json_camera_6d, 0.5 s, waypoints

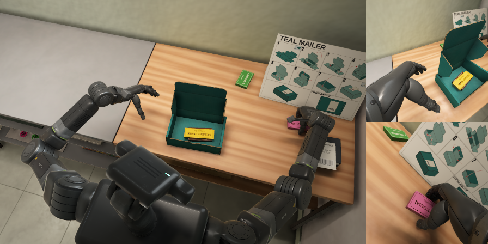R 515 5 1314, 4 48 87, 14 -87 47, 72, tips 15 3 124, 21 90 125, 4 91 125, -13 91 122, -28 92 108. L -135 -67 1204, 52 59 62, -41 81 -42, 96, tips 15 12 123, 21 -106 124, 4 -106 125, -13 -107 121, -28 -104 102. Base. Camera 1969, -4 -48 -88
{"right": {"position": [0.515, 0.005, 1.314], "rotation": [-0.990, -0.101, 0.101, 0.137, -0.870, 0.474], "gripper": 0.072, "thumb": [0.015, 0.003, 0.124], "index": [0.021, 0.090, 0.125], "middle": [0.004, 0.091, 0.125], "ring": [-0.013, 0.091, 0.122], "little": [-0.028, 0.092, 0.108]}, "left": {"position": [-0.135, -0.067, 1.204], "rotation": [0.750, 0.034, -0.661, -0.409, 0.808, -0.423], "gripper": 0.096, "thumb": [0.015, 0.012, 0.123], "index": [0.021, -0.106, 0.124], "middle": [0.004, -0.106, 0.125], "ring": [-0.013, -0.107, 0.121], "little": [-0.028, -0.104, 0.102]}, "base": [0.000, 0.000, 0.000]}

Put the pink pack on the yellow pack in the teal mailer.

{"right": {"position": [0.515, 0.005, 1.314], "rotation": [-0.990, -0.100, 0.102, 0.137, -0.870, 0.474], "gripper": 0.056, "thumb": [0.015, 0.011, 0.124], "index": [0.021, 0.081, 0.125], "middle": [0.004, 0.082, 0.125], "ring": [-0.013, 0.082, 0.122], "little": [-0.027, 0.086, 0.109]}, "left": {"position": [-0.135, -0.067, 1.204], "rotation": [0.749, 0.033, -0.662, -0.409, 0.808, -0.423], "gripper": 0.096, "thumb": [0.015, 0.012, 0.123], "index": [0.021, -0.106, 0.124], "middle": [0.004, -0.106, 0.125], "ring": [-0.012, -0.106, 0.122], "little": [-0.028, -0.104, 0.103]}, "base": [0.000, 0.000, 0.000]}
